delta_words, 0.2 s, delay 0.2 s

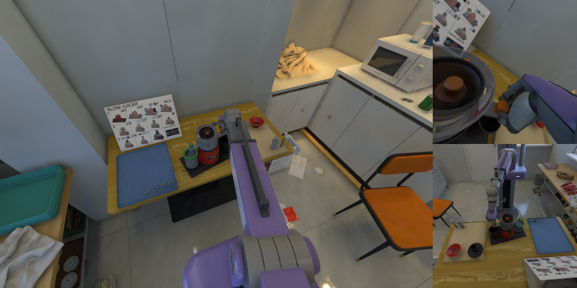R 37 739 760, -1 100 2, -21 -2 98, 17, tips 12 32 121, 25 64 123, 5 65 123, -8 29 64, -17 31 56. Base. Head -20 49. Camera 1672, 0 75 66, 100 0 0

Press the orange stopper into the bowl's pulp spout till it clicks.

R right 1 down 7 away 2 tipaway 0 open 3t500499500i500502500m500503500r500500501 B500500500
